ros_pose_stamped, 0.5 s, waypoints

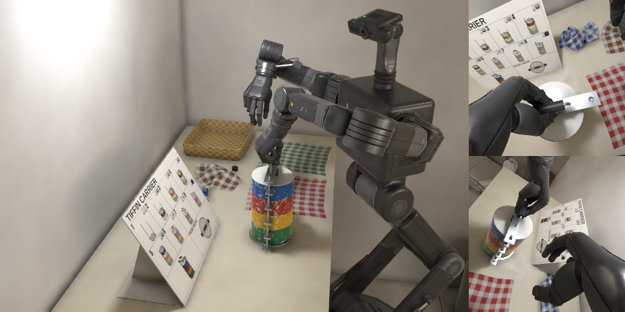R 336 -172 337, -1 0 -100, 70 71 0, 50, tips 15 14 124, 24 79 125, 6 79 125, -10 40 66, -21 39 59. L 358 12 272, -41 -8 -91, -89 27 38, 0, tips 18 -46 122, 25 -55 126, 6 -44 121, -10 -43 56, -22 -42 51. Base. Camera 901 1257 954, -28 -85 -44, -95 31 0
right_pose: {position: {x: 0.3360, y: -0.1717, z: 0.3366}, orientation: {x: -0.379, y: -0.925, z: -0.001, w: 0.003}}
right_gripper: {position: 0.0505}
right_thumb: {thumb_x: 0.0149, thumb_y: 0.0137, thumb_z: 0.1243}
right_index: {index_x: 0.0243, index_y: 0.0792, index_z: 0.1253}
right_middle: {middle_x: 0.0065, middle_y: 0.0792, middle_z: 0.1251}
right_ring: {ring_x: -0.0102, ring_y: 0.0398, ring_z: 0.0660}
right_little: {little_x: -0.0212, little_y: 0.0386, little_z: 0.0594}
left_pose: {position: {x: 0.3579, y: 0.0123, z: 0.2723}, orientation: {x: 0.597, y: -0.773, z: -0.096, w: 0.191}}
left_gripper: {position: 0.0000}
left_thumb: {thumb_x: 0.0179, thumb_y: -0.0457, thumb_z: 0.1217}
left_index: {index_x: 0.0250, index_y: -0.0549, index_z: 0.1263}
left_middle: {middle_x: 0.0060, middle_y: -0.0439, middle_z: 0.1214}
left_ring: {ring_x: -0.0102, ring_y: -0.0429, ring_z: 0.0558}
left_little: {little_x: -0.0218, little_y: -0.0415, little_z: 0.0511}
base: {forward: 0.0000, left: 0.0000, turn_left: 0.000}

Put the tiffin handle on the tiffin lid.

right_thumb: {thumb_x: 0.0150, thumb_y: 0.0139, thumb_z: 0.1243}
right_index: {index_x: 0.0243, index_y: 0.0793, index_z: 0.1253}
right_middle: {middle_x: 0.0060, middle_y: 0.0793, middle_z: 0.1251}
right_ring: {ring_x: -0.0102, ring_y: 0.0397, ring_z: 0.0660}
right_little: {little_x: -0.0208, little_y: 0.0387, little_z: 0.0595}
left_pose: {position: {x: 0.3578, y: 0.0122, z: 0.2723}, orientation: {x: 0.597, y: -0.773, z: -0.096, w: 0.191}}
left_gripper: {position: 0.0316}
left_thumb: {thumb_x: 0.0158, thumb_y: -0.0191, thumb_z: 0.1244}
left_index: {index_x: 0.0243, index_y: -0.0737, index_z: 0.1255}
left_middle: {middle_x: 0.0078, middle_y: -0.0681, middle_z: 0.1245}
left_ring: {ring_x: -0.0102, ring_y: -0.0406, ring_z: 0.0634}
left_little: {little_x: -0.0218, little_y: -0.0403, little_z: 0.0554}
base: {forward: 0.0000, left: 0.0002, turn_left: 0.000}
